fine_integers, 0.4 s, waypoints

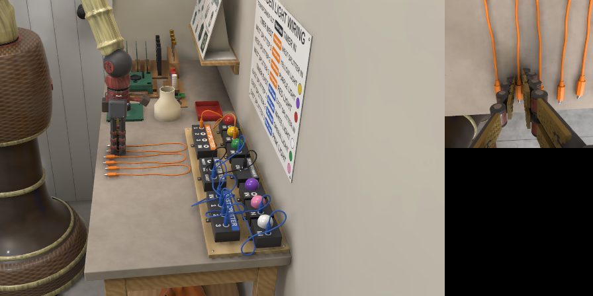R 366 -484 20, -6 1 -100, -21 -98 0, 10. Base. Camera 179 -1851 831, 31 80 -51, 94 -34 5
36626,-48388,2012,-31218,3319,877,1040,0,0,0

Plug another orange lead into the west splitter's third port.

38796,-49124,7567,-30260,3242,-2147,735,1,21,1
